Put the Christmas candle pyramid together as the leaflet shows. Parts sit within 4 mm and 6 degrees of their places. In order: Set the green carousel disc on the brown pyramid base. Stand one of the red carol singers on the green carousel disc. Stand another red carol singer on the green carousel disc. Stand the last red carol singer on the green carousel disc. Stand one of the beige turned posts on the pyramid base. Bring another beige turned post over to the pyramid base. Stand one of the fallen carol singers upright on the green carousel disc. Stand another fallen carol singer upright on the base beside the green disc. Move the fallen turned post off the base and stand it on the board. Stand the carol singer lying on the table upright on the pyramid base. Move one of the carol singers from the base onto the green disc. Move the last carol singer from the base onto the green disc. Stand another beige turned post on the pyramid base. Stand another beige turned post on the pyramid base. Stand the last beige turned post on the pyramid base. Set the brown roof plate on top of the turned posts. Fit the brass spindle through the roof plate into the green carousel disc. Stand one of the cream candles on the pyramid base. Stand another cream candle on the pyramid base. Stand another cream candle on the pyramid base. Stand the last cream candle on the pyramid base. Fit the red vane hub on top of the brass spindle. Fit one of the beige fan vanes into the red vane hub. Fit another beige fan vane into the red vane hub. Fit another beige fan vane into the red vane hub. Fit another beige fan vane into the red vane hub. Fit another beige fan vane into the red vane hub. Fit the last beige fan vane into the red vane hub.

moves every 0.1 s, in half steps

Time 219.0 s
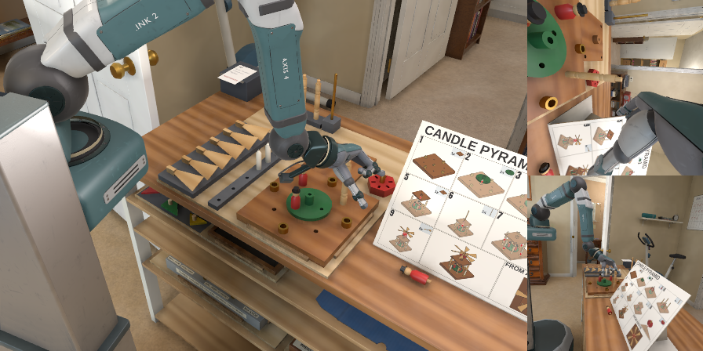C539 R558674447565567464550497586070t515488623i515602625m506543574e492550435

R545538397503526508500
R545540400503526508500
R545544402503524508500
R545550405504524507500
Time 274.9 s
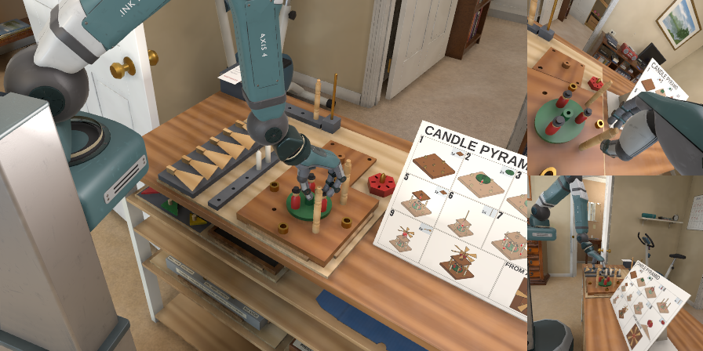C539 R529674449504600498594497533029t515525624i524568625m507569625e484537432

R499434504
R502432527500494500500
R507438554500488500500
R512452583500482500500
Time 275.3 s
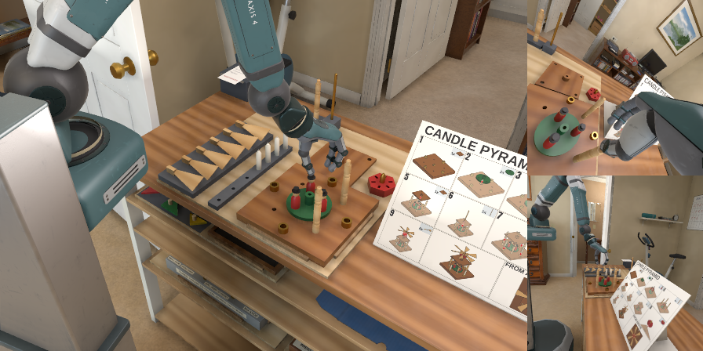C539 R530661456505600498592496538029t515525624i524568625m507569625e475527432

R513466606501480501500
R513478617501478501500
R511486620503478500500
R512490621501480499500
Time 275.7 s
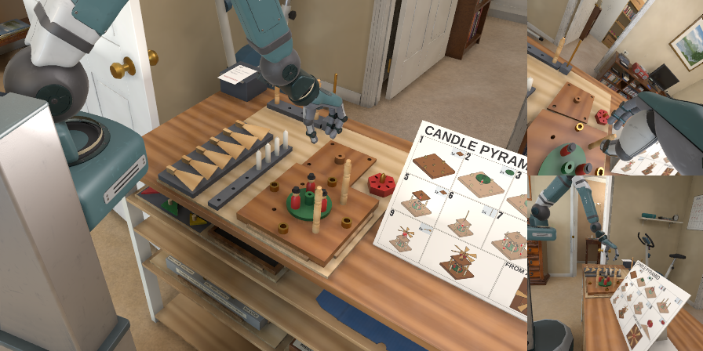C539 R533657479504600499586497552029t515525624i524568625m507569625e471527440

R509492621503482500500
R509494621503482500500
R509498621503482497500
R509500621503484497500
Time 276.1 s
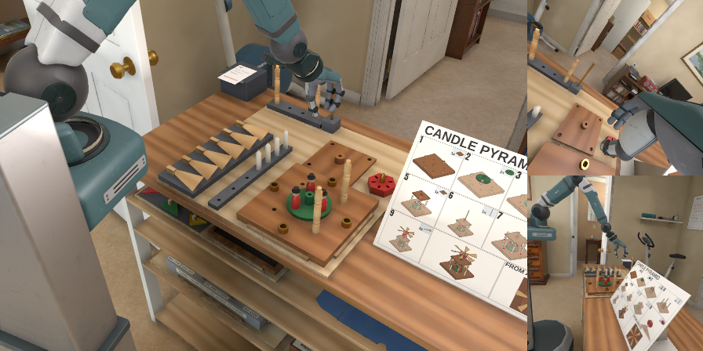C539 R535656504505600501578496562029t515525624i524568625m507569625e471532450

R506502621503486500500
R506504621503486500500
R508506620504486498500
R509508619504488498500
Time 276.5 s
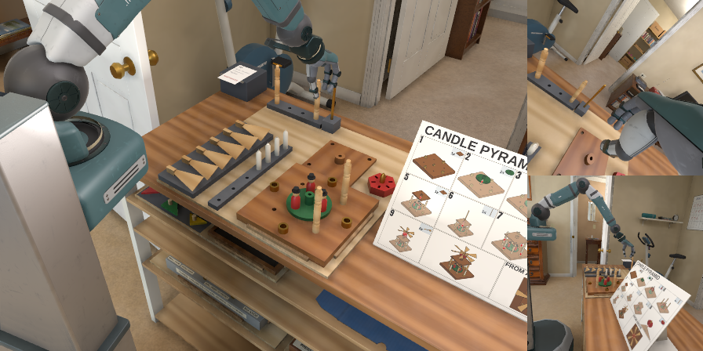C539 R537657528505600503572494570029t515525624i524568625m507569625e472542460

R508510620503488500500
R506512619501488499500
R508516617501488499500
R509520616503490500500
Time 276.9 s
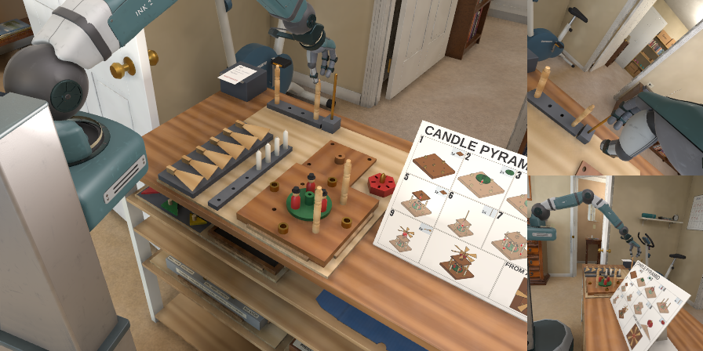C539 R539660553504600503565495575029t515525624i524568625m507569625e473556471

R509528613503492500500
R507542595503494500500
R505556571503496500500
R503564538
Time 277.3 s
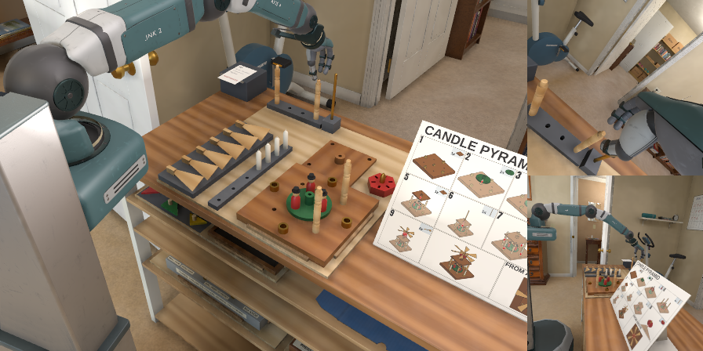C539 R540669570503600504562495578029t515525624i524568625m507569625e473580479

R503564514503498497500
R501554501
R500542500501500499500
R500524500
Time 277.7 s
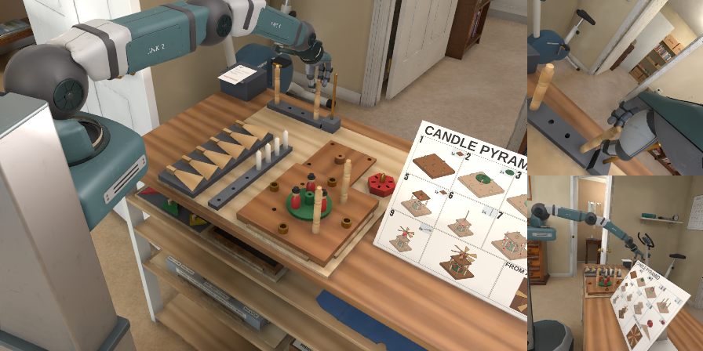C539 R540679571504600505562493578029t515525624i524568625m507569625e473593480

R501512499
hold
hold
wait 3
Rt500505500i499495500m500495500
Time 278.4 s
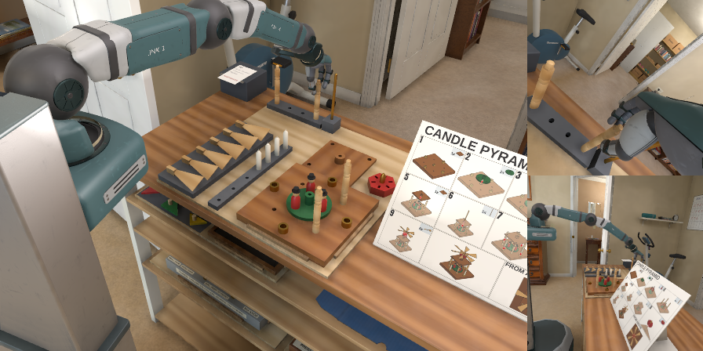C539 R541680571504600505562493578029t515525624i524568625m507569625e473594480

hold
Rm500495500
Rt500504500i500495500m500495500
Rm500495500
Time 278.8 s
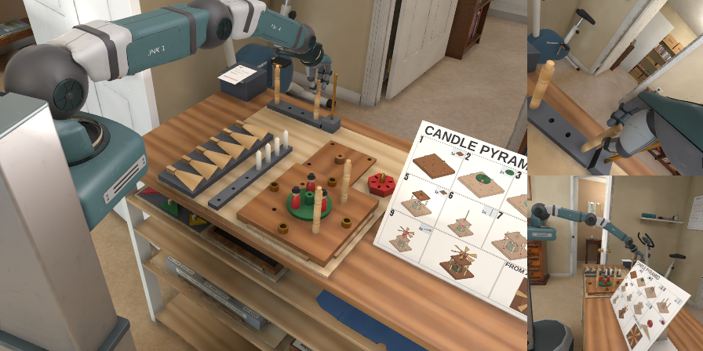C539 R541680571504600505562493578018t515530624i523563625m507563625e473594480

Rt500503500i500495500m500495500
Rt500503500i500495500m500495500
Rt500504500i500495500m500495500
Rt500499500i500495500m499499500
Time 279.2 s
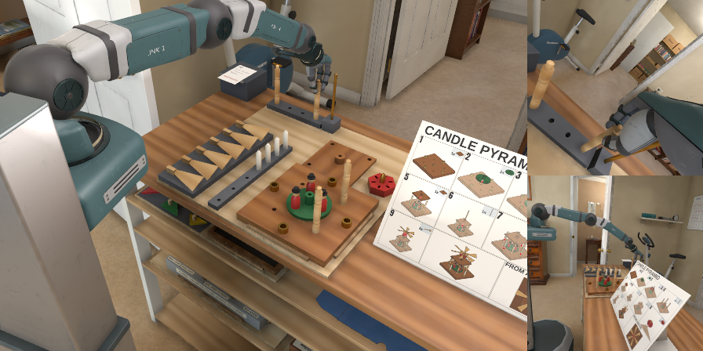C539 R541680571504600505562493578010t515532624i524558626m507558626e473594480

Rt500504499i500499499m499498499
Rt501510497i499497498m499496497
Rt501514496i499496498m500494497
Rt501510497i499496499m500496498
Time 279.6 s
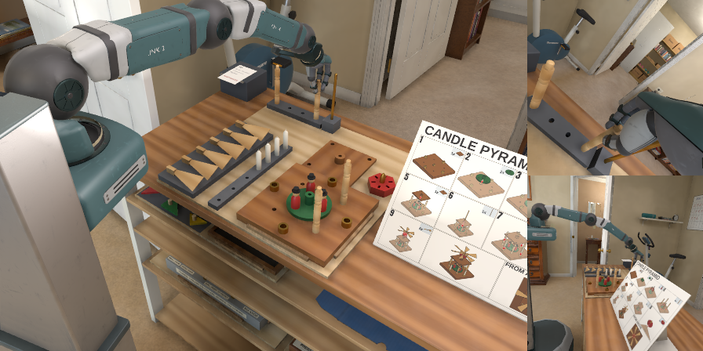C539 R541680571504600505562493578008t515534624i524557625m506557625e473594480

Rm500495498
Ri499495498
Rt500509497
Rt500510497
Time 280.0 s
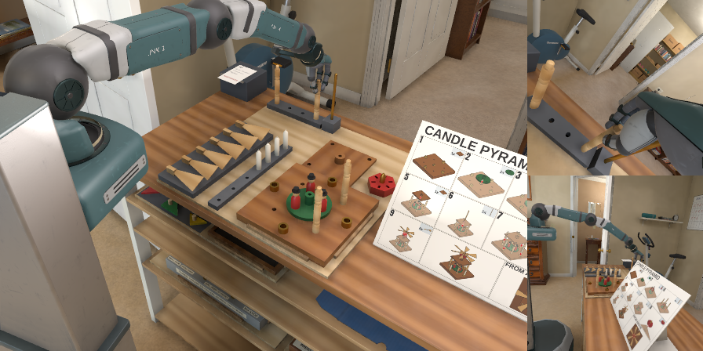C539 R541680571504600505562493578008t516534624i524557625m506557625e473594480

R500494500
R500484500t500511497
R500470500m500494498
R500458500
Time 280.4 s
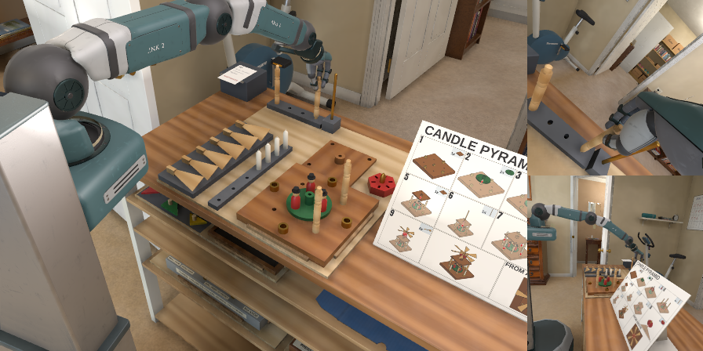C539 R541677571504600505562493578008t515534624i524557625m506557625e473591480

R495448487i498494498
R488442464500502500500t500512496m499494497
R480444434500504500500
R470456409499506501500t501513496m499493497
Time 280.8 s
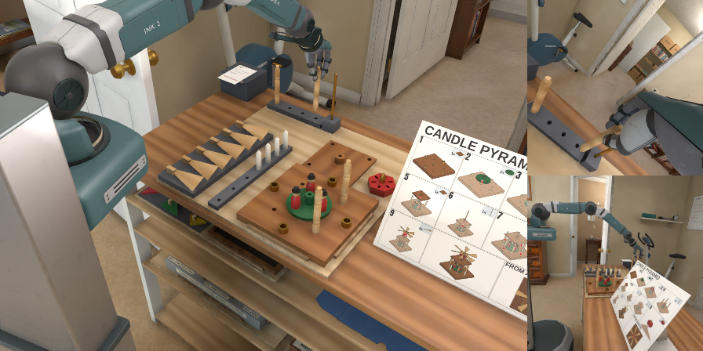C539 R539666564505600506563492577008t515534624i523557625m506556625e473571477

R464472392499506501500i499493498
R463480388499508501500
R464486386499508501500t500513496
R464490386499508501500
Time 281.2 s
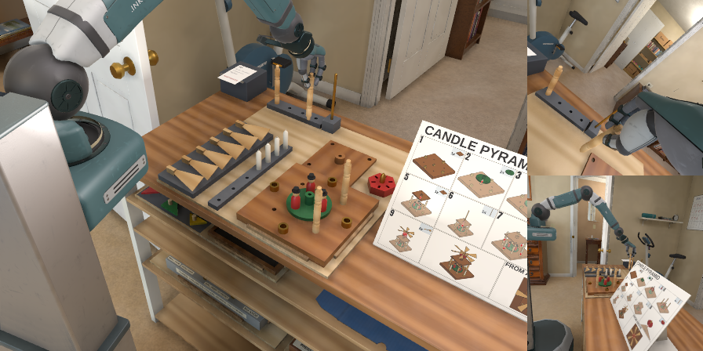C539 R531661542505600506567492574007t515534624i524556625m506556625e470549468

R464494386499508501500
R464496386499510501500
R465498385499510501500
R464500384499510501500
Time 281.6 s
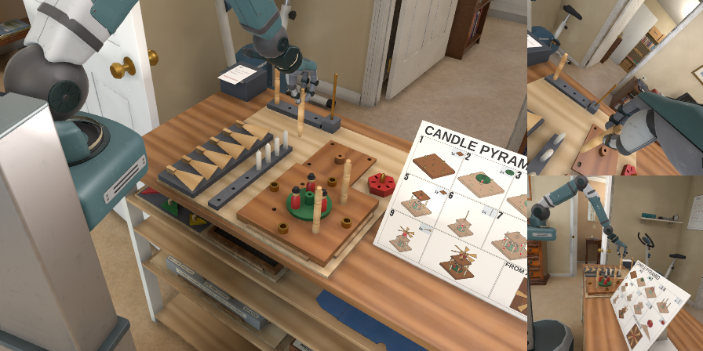C539 R523659519505600506572492569007t515534624i524556625m506556625e467536459

R463504385499512501500
R464508386499512501500
R464510386499514501500
R464512386499514501500
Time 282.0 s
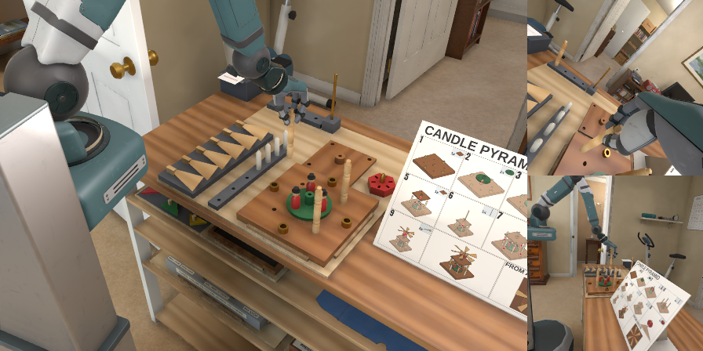C539 R515660496506600505578492562007t515534624i524556625m506556625e466529450

R463516388499516501500
R464524389499516501500
R469534402500516500500
R477546423500512500500
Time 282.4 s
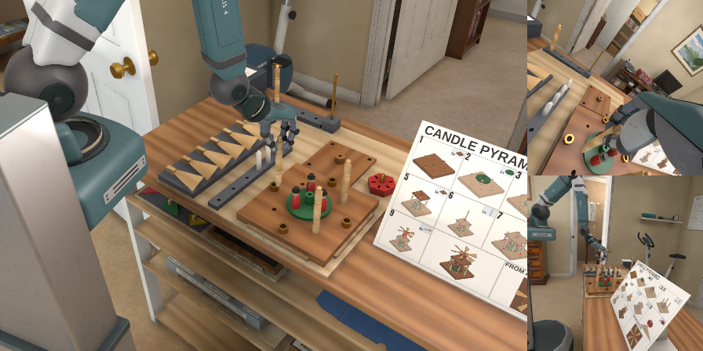C539 R508665474506600505584492553007t515534624i524556625m506556625e469528445

R486548451499508501500
R495538476
R498522493
R501510499
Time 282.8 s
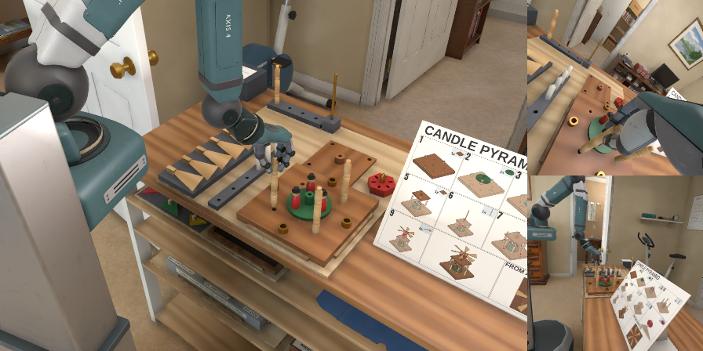C539 R506673468506600504586493550007t515534624i524556625m506556625e475534446

R501504499500500500500
hold
hold
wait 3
R500502500
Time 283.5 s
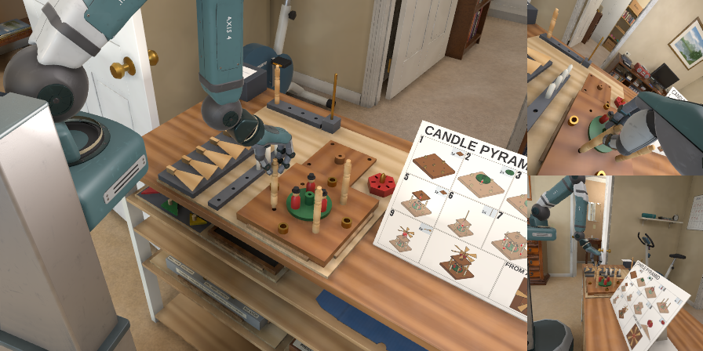C539 R506673467506600504586493550007t515534624i524556625m506556625e476535446

R500506500
R500508500t499513496i498493497m500494497
R501510501
R500508500
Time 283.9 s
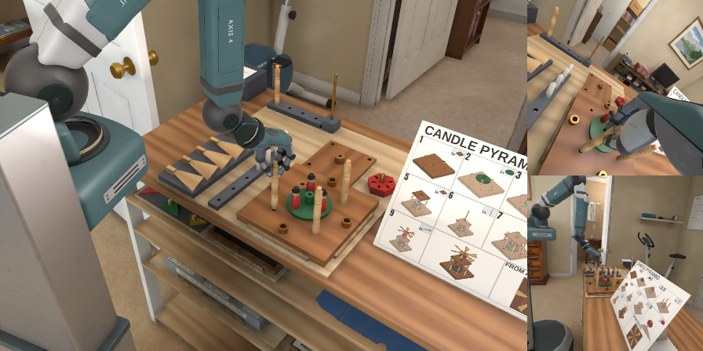C539 R506675468506600504586493550007t514534624i523556625m506556625e477536446

R500506500
R500504500
hold
hold
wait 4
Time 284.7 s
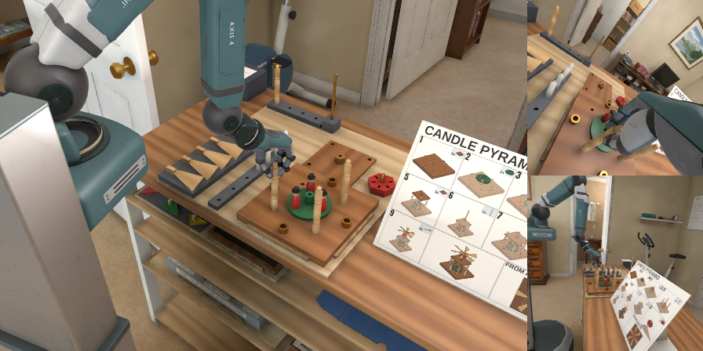C539 R506676468506600504586493550007t514534624i523556625m506556625e478537447

R499506501
R499510501
R500512500
R500510500
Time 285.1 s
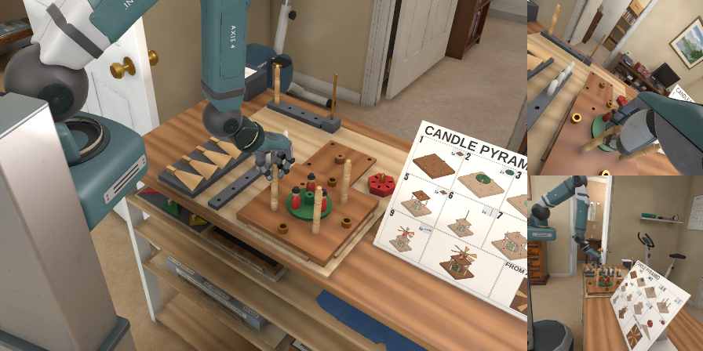C539 R506678468506600504586493550007t514534624i523556625m506556625e479539447

R500508500
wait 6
Rt500507498i499497499m500497499
Rt500501500i500499500m500499500
Rt500498500i500502500m500502500
Rt500496500i500504500m500504500
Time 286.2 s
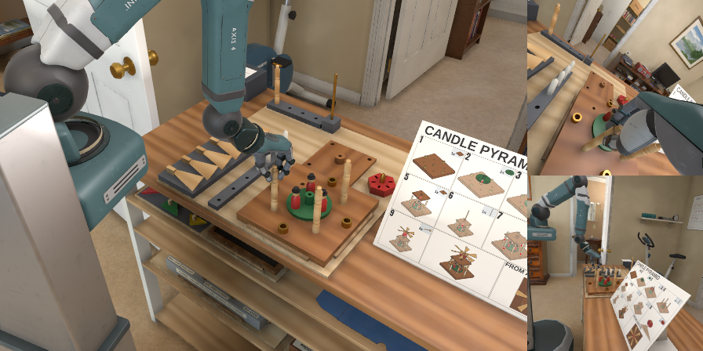C539 R506678468506600504586493550010t514532624i523557625m506557626e479539448

Rt500491500i500510500m500512500
Rt501491500i500512500m500512500
Rt501495500i500508500m500507500
Rt501499500i500503500
